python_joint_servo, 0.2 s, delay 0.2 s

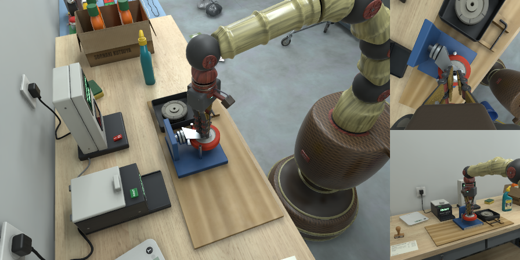R joints 0 22 15 64 -1 79 58, 700 0 115, -1 -1 -100, -85 -53 1, 9. Torso joints 48. Camera 890 508 754, -19 -61 -77, -94 33 -3
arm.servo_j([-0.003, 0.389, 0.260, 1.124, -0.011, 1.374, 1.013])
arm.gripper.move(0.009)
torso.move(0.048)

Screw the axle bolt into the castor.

arm.servo_j([-0.003, 0.390, 0.261, 1.124, -0.009, 1.372, 1.007])
arm.gripper.move(0.024)
